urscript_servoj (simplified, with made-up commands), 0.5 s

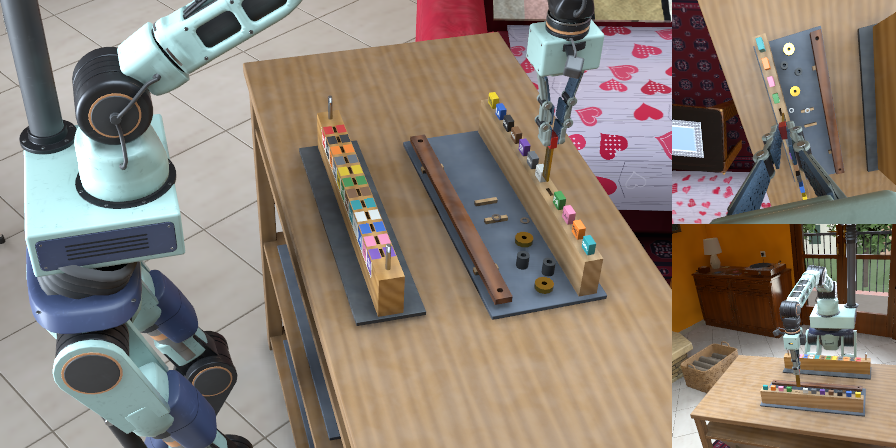R joints 0 55 -11 47 10 78 -98, 694 -42 200, 0 1 -100, -100 -1 0, 11. Torso joints 387. Base. Camera 57 -1341 1169, 17 76 -63, 97 -22 -1
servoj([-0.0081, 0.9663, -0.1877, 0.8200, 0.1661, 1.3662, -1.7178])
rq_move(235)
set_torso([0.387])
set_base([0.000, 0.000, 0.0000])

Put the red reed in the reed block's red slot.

servoj([-0.1681, 0.6606, -0.1903, 1.3194, 0.1257, 1.1768, -1.6072])
rq_move(241)
set_base([0.000, 0.000, 0.0001])
